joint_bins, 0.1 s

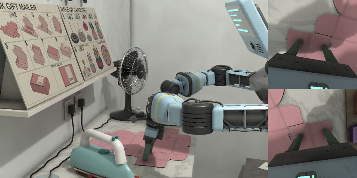R joints 126 49 -99 93 83 -74 47, 603 -297 17, 18 -1 -98, -3 -100 0, 74. L joints 123 14 -96 79 80 -79 65, 611 41 17, 19 -1 -98, -3 -100 0, 74. Torso joints 281. Base. Camera 387 1389 558, 20 -96 -20, -98 -21 1

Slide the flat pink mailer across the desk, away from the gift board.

128 129 128 139 125 127 137 174 128 137 128 143 126 127 136 174 128 128 128 128
